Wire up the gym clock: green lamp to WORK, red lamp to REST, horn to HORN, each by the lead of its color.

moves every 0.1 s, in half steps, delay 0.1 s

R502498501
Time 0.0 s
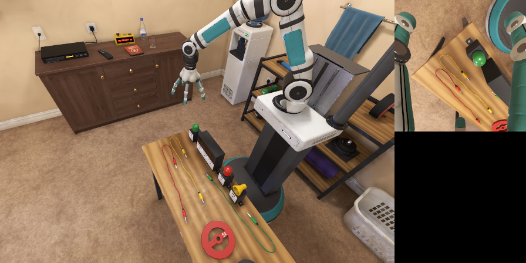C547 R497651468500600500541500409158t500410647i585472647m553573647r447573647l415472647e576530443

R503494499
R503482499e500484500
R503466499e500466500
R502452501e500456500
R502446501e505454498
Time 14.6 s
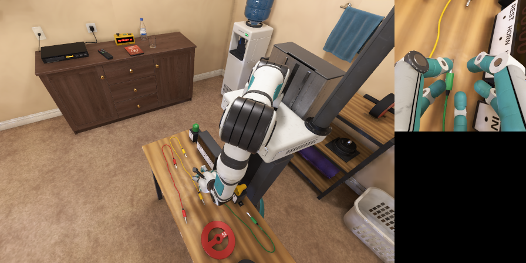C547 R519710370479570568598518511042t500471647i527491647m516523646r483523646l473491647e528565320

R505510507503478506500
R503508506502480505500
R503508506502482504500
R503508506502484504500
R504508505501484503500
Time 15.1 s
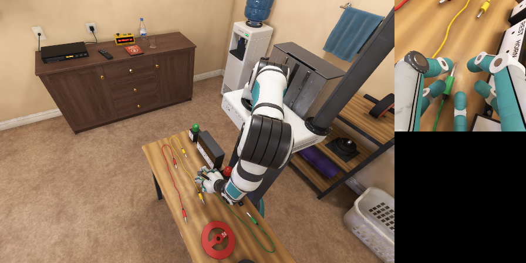C547 R520713372462566565592522532042t500471647i527491647m516523646r483523647l473491647e538571314

R502506504501488503500
R501502503499492502500
R501502503500494500500
R502502504500496500500
R501502503500498500500
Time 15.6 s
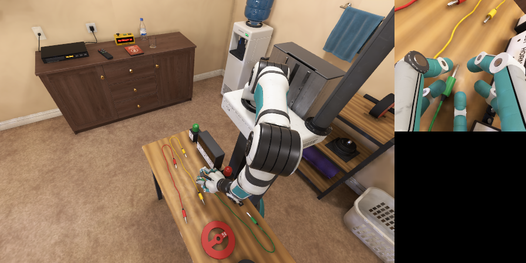C547 R520714372454565561588523541042t500471647i527491647m517523646r483523647l473491647e543574313

R501500503
hold
hold
R501508503
R499518502
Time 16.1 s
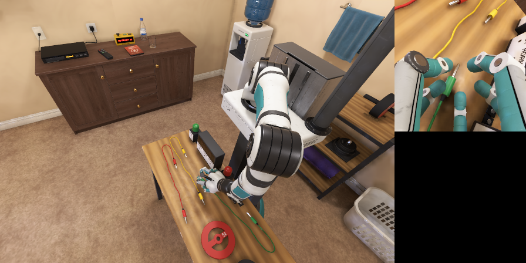C547 R520715372454564561588523542042t500471647i527491647m517523646r483523647l473491647e543575312

R500524500
R502524501500498500500
R501518503
R501512503t500502500i499501500m499499500r501499500l502501500
R499508502t500505500i495502500m498496500r503496500l505502500
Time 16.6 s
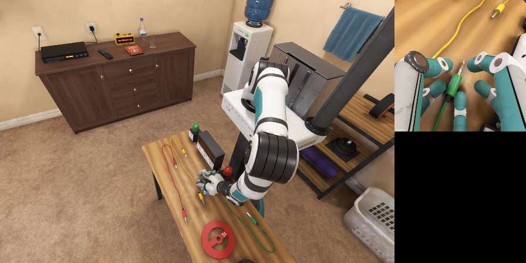C547 R520721372453564561587523543042t500471647i527491647m516523646r483523647l473491647e543581312

R499504502t500505500
R499504502t500505500i495501500m497496500r502496500l504502500
R501504503t500502499i497501499m498498499r500498499l502501499
R501502503t500505498i494502497m496495497r503494497l506503497
Ri494502497m496495497
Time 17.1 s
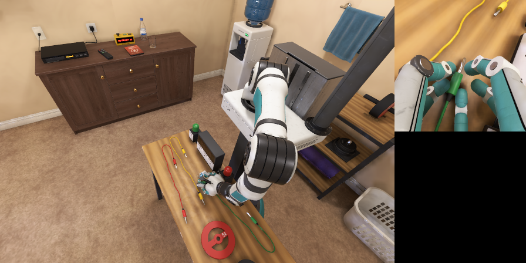C547 R520722372453565560587523543029t500478646i521493646m513518646r488519646l480492646e543582312

hold
Rm499498500
Rr500496499l503503499
hold
Rt500501500
